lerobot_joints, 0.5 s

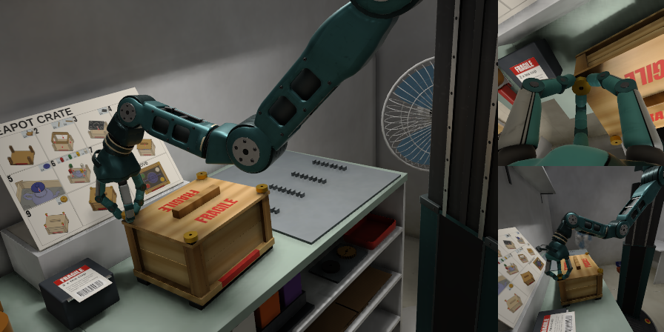R joints 43 36 73 14 -70 157, 502 -369 178, 1 -4 -100, -93 36 -2, 21, tips 0 -18 150, 16 9 151, -17 10 150. Torso joints 837. Base. Camera 453 574 619, -23 -90 -37, -95 29 -11
{"j1.pos": 43.5, "j2.pos": 36.1, "j3.pos": 72.6, "j4.pos": 13.9, "j5.pos": -70.0, "j6.pos": 157.0, "grip.pos": 14, "thumb_x.pos": 0.0, "thumb_y.pos": -18.1, "thumb_z.pos": 150.5, "index_x.pos": 16.0, "index_y.pos": 9.2, "index_z.pos": 151.0, "middle_x.pos": -16.6, "middle_y.pos": 9.6, "middle_z.pos": 150.3, "t1.pos": 837.0, "forward.pos": 0.0, "left.pos": 0.0, "turn_left.pos": 0.0}

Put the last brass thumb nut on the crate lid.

{"j1.pos": 43.5, "j2.pos": 36.2, "j3.pos": 72.4, "j4.pos": 13.8, "j5.pos": -69.9, "j6.pos": 157.0, "grip.pos": 18, "thumb_x.pos": 0.0, "thumb_y.pos": -21.8, "thumb_z.pos": 150.8, "index_x.pos": 19.0, "index_y.pos": 11.1, "index_z.pos": 151.5, "middle_x.pos": -19.9, "middle_y.pos": 10.9, "middle_z.pos": 151.0, "t1.pos": 837.0, "forward.pos": 0.0, "left.pos": 0.0, "turn_left.pos": 0.0}
